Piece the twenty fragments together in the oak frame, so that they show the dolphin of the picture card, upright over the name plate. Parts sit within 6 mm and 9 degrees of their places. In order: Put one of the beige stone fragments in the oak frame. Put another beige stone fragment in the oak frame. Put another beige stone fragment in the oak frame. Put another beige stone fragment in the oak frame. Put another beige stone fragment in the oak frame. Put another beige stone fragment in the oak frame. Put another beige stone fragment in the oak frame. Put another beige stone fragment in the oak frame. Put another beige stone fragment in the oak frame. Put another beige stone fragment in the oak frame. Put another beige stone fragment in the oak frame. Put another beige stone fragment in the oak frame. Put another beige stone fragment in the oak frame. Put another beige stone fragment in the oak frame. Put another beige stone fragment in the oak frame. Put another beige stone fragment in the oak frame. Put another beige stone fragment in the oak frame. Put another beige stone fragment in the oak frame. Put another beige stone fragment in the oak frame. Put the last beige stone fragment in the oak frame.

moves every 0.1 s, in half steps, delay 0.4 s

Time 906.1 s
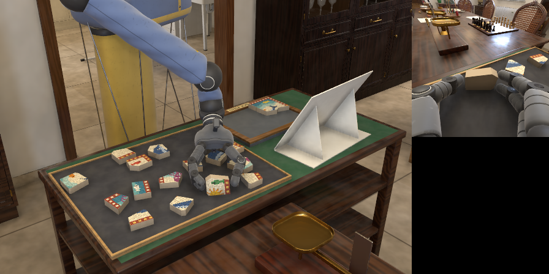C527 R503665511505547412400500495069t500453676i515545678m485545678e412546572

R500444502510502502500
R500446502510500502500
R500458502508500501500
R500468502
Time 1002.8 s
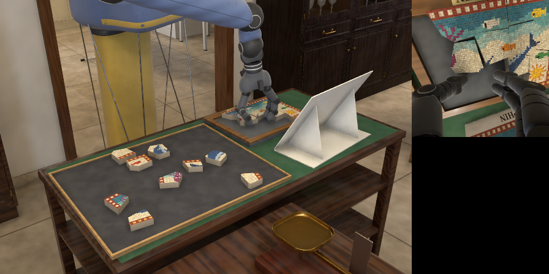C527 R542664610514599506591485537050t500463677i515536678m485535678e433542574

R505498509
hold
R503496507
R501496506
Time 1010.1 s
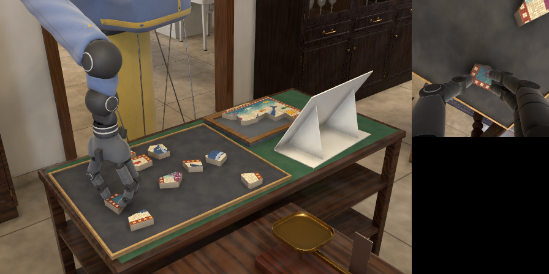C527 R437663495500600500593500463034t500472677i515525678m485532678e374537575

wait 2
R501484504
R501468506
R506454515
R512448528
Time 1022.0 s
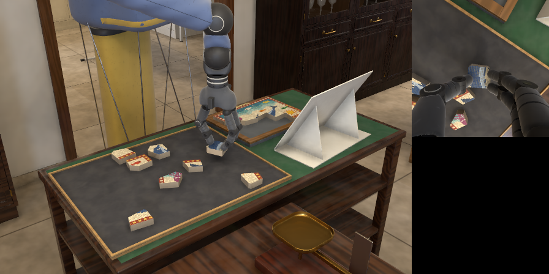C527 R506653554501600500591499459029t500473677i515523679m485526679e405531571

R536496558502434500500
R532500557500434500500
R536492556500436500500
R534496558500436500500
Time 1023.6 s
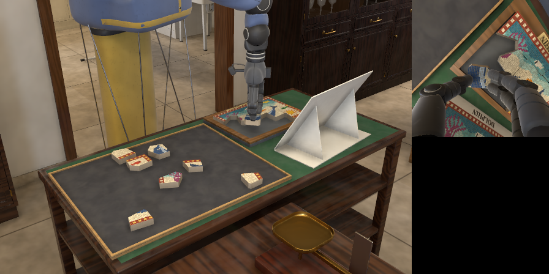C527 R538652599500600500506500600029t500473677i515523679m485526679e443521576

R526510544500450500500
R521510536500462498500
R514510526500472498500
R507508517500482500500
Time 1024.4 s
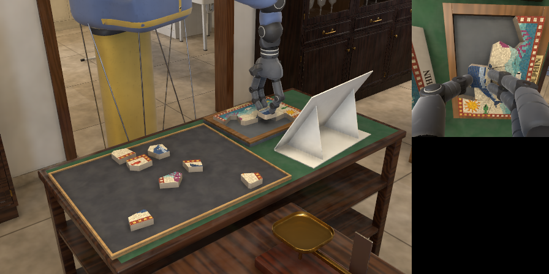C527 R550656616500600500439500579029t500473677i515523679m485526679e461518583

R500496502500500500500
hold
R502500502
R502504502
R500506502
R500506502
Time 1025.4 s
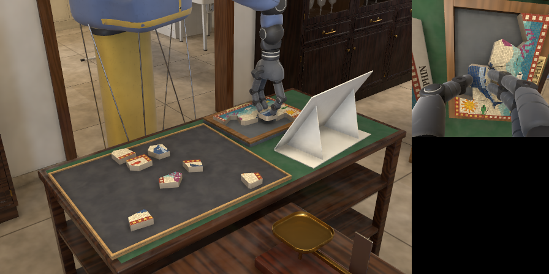C527 R550658617500600500437500578029t500473677i515523679m485526679e462520583

R497504506500498500500
R497500508
R498498510500496500500
R499498508
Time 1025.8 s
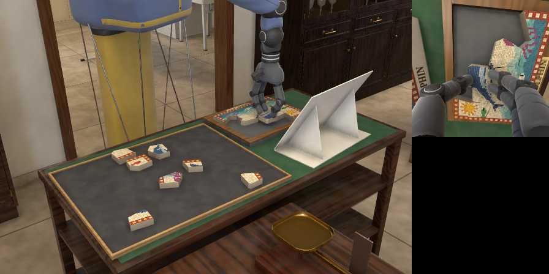C527 R551660617500600500437500578029t500473677i515523679m485526679e462522583

R499498506
hold
Rt500510496i500493497m500492497
Rt500503499i500500499m500498499
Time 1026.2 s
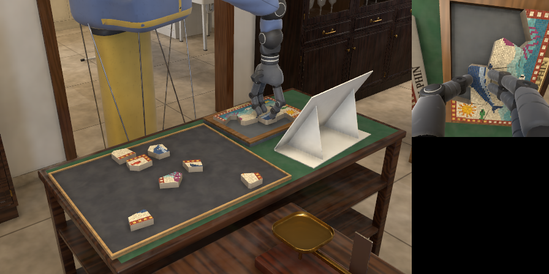C527 R550661618500600500436500576029t500473677i515523679m485526679e463522583

Rt500498499i500504499m500502499
Rt500497500i500505500
hold
hold
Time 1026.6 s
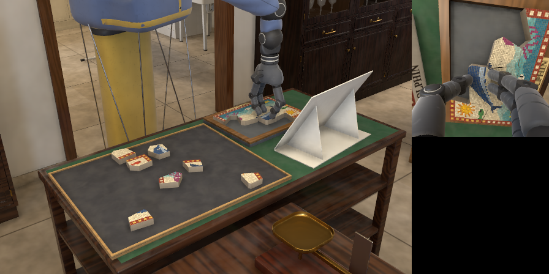C527 R550661618500600500436499576029t500473677i515524678m485526679e463522583

hold
R498488502t500498500i500502500m500502500
R496478499
R487470494e483480493
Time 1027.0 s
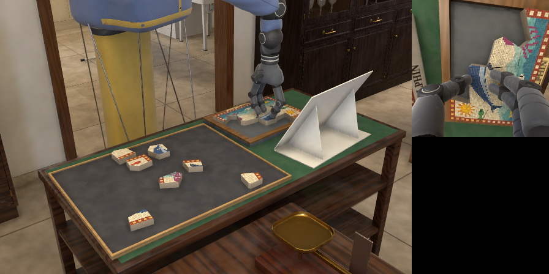C527 R550661618500600500436500576035t500471677i515528678m485528678e463522583

R474468488500504500500t500496500i500504500m500504500
R455472475500506500500t500493500i500507500m500507500
R437480460500508500500
R415488447500512500500
R402494437500514500500e396498468
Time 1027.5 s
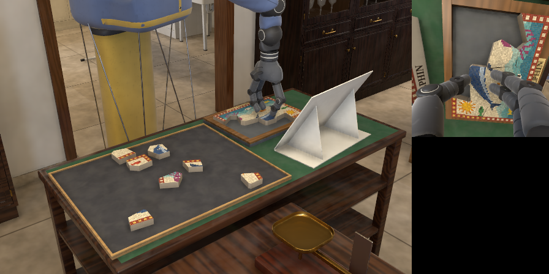C527 R548657617500600500436500577038t500469677i515530678m485530678e458518582

R393496431500514502500e387496471
R395496433500514502500e388504477
R395498433500516502500e384510480
R395498433500516502500e379510484
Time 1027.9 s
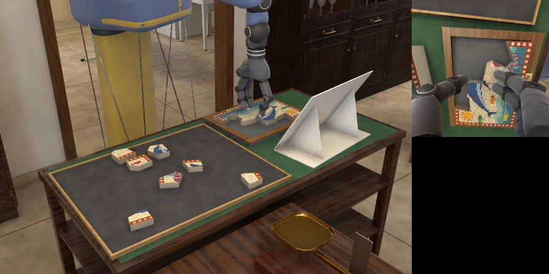C527 R532654607500600500442500581051t500462677i515536678m485536678e438517576

R395498433500514500500e384510492
R395498433498514500500e383512498
R395496433498514502500e382516502
R397494434500514502500
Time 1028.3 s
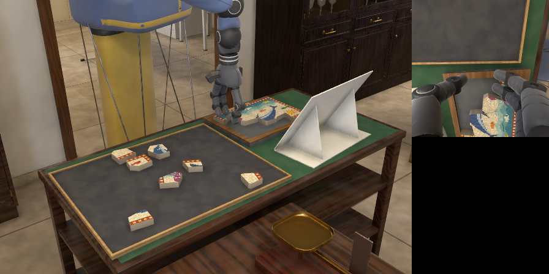C527 R509654592500600500452500587052t500462677i515537678m485536678e412517572

R406496441500514502500e393534510
R419494449500512502500
R437494460500508502500
R456494471498506502500
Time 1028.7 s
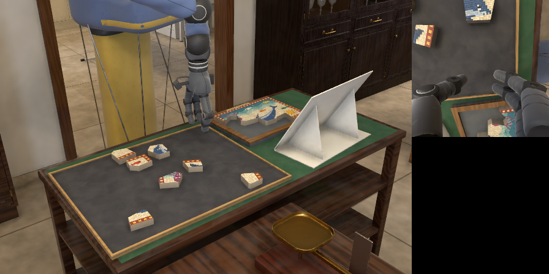C527 R486654578501600500461500592052t500462677i515537678m485536678e385520573

R470494481498504502500
R481494491
R492496497500502500500
hold
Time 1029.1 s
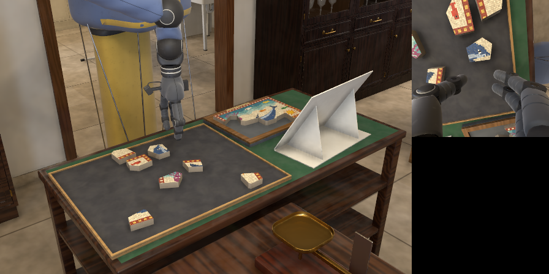C527 R469653568500600501468499595052t500462677i515537678m485536678e369525576

hold
R499496504
R497498504t500501500i500499500
R492504501t500504499i500497499m500497499
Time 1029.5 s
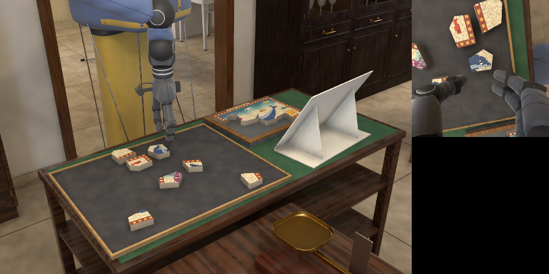C527 R466653565500600500470500595052t500462677i515537678m485536678e367525577

R484514498t500501500i500499500m500499500
R475520494i500499500
R469522493
R471522493
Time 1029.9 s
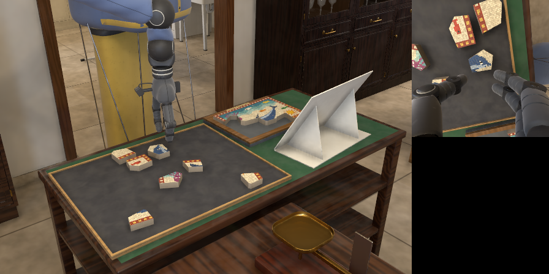C527 R465653565500600500470500596050t500463677i515536678m485536678e366526577

R478524497e488520502
R490522500e494518501
R498518502
R500508502
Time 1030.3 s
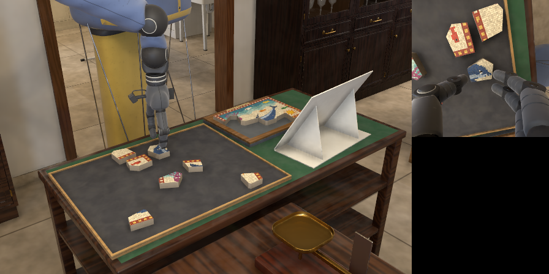C527 R459659563500600500470500595049t500463677i515535678m485536678e362528578

R500502502
hold
hold
Rt500504500i500496500m500496500
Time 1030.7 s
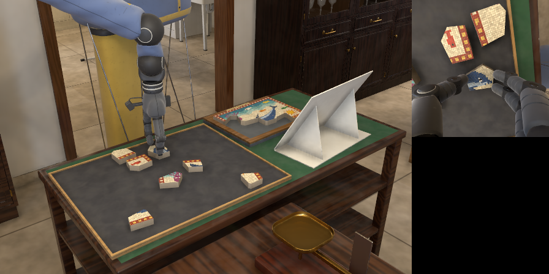C527 R458663563500600500470500595049t500463677i515535678m485536678e362530578

Rt500505500i500495500m500495500
Rt500505500i500495500
Rt500505500i500495500m500495500
Rt500505500i500495500m500495500
Rt500505500i500500499m500501500
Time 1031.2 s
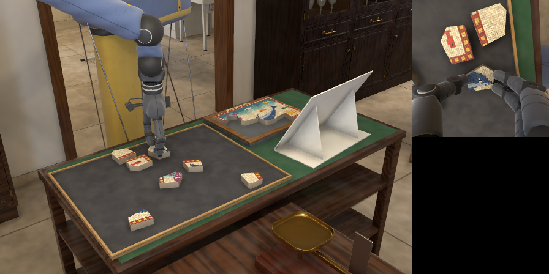C527 R458664563500600500470500595046t500465677i515533678m485534678e362530579

R500500502t500502499i500498499m500498499
Rt500507498i500495499m500495499
Rt500511496i500490498m500491498
Rt500513496i500489498m500490498
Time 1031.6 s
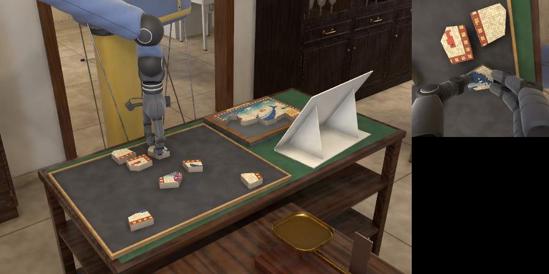C527 R458663563500600500470500596039t500469677i515531678m485531678e362530579

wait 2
R499484504
R503468505498498500500
R513454510498492500500
R524450518500486500500
R542458529500476502500
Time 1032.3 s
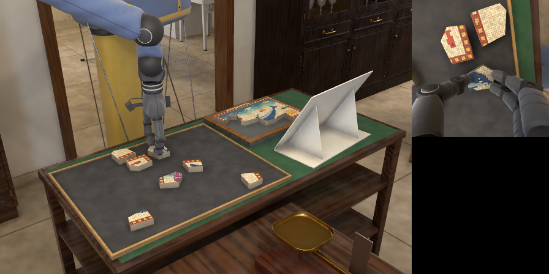C527 R458663563500600501470500595039t500469677i515531678m485531678e361530579

R563468536500466500500
R582482547500456500500e580482482
R594492557500446500500e602480479
R600494560500444502500e610486482
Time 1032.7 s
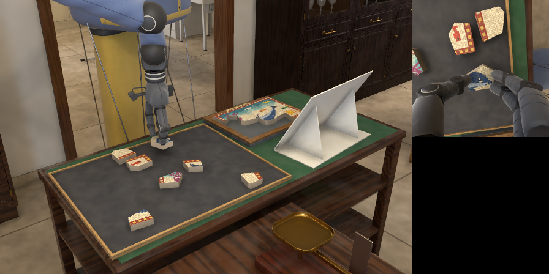C527 R463654566500600500460500592039t500469677i515531679m485531678e364528578

R602496562502444500500e613488487
R602498562502442500500e609492490
R602494560500442498500e612488497
R600500562500444498500e615492503
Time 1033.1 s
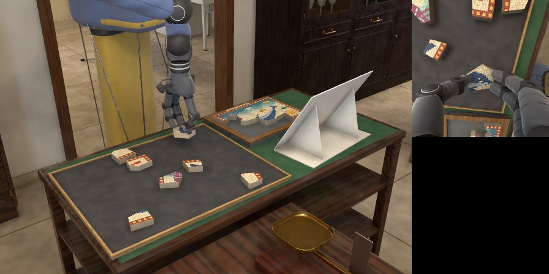C527 R483652576500600499429500570039t500469677i515531679m485531678e385524573

R600498560500444498500e612496509
R604494560500444498500e613492513
R600500560500444500500e615496518
R591506554500448498500e602500520
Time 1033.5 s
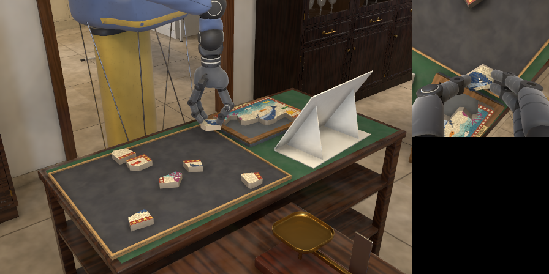C527 R506652588499600500406499534039t500469677i515531679m485531678e410521572

R578510548500456498500
R559510537500466498500
R544510529500474498500
R528506518500484498500
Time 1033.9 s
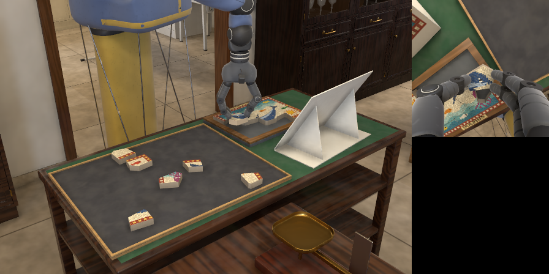C527 R528653600499600500400499493039t500469677i515531679m485531678e435519575

R516502513500492498500
hold
R502498502
hold
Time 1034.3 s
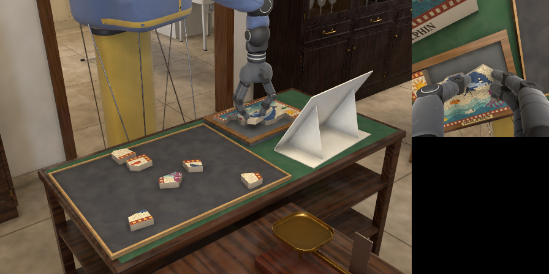C527 R539656606499600500404500472039t500469677i515531679m485531678e447520578

hold
hold
R499500504498498500500
R499504504
R500506502
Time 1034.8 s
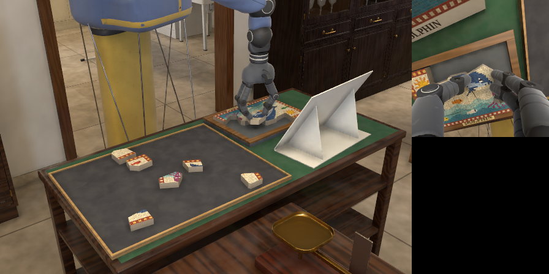C527 R540656606500600500404500471039t500469677i515531679m485531678e448521578

R500506502
R500508502
R497508504
R497508504
R499506504
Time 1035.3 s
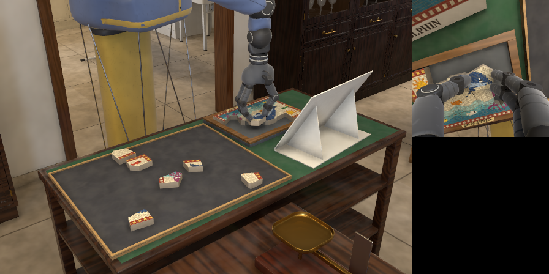C527 R540658606500600500405500470039t500469677i515531679m485531678e448522578

R499504506500498500500
R499502508500496500500
R499500506500496500500
Rt500512496
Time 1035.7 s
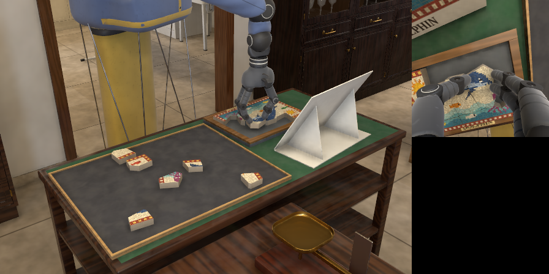C527 R540661606500600500405500470039t500469677i515531679m485531678e449523578

Rt500508497i500493498m500493498
Rt500501499i500499499m500499499
Rt500496500i500503500m500502500
Rt500495500m500503500
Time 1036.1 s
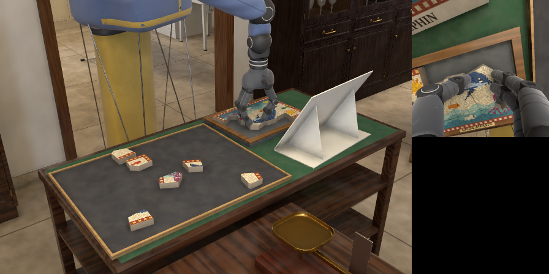C527 R540662607500600500405500468039t500469677i515531679m485531678e449524578

hold
hold
hold
hold
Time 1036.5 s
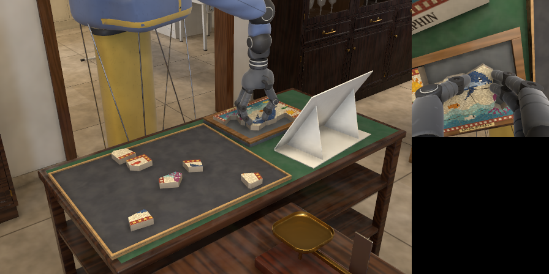C527 R540662607500600500405500468043t500467676i515533678m485532678e449524578

hold
R500486502
R500476500
R498468490
R494468475t500504500i500496500m500496500
R491472452e479482495
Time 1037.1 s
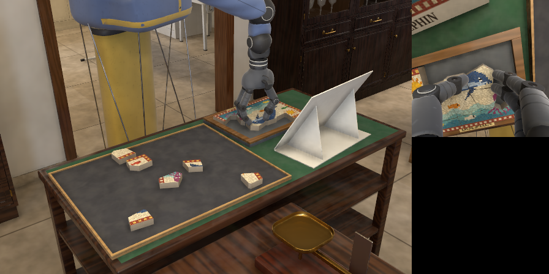C527 R540661607500600500405500468047t500464676i515534678m485534678e449523578

R490480432t500501500i500498500m500499500
R486488409500498500500t500504499i500495499m500496499
R482496392t500502500i500498500m500498500
R481496384t500506499i500495499m500495499
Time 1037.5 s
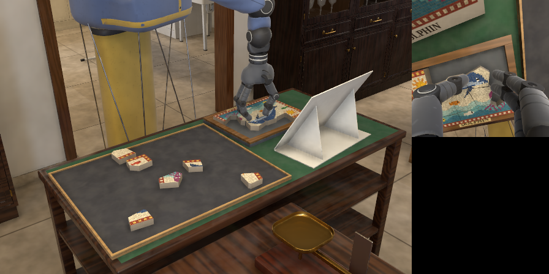C527 R538655601500600500405500468042t500467676i515531678m485531678e445519577

R481496384t500500501i500501500m500501500e481498495
R481496386498498500500
R483494386
R481496386
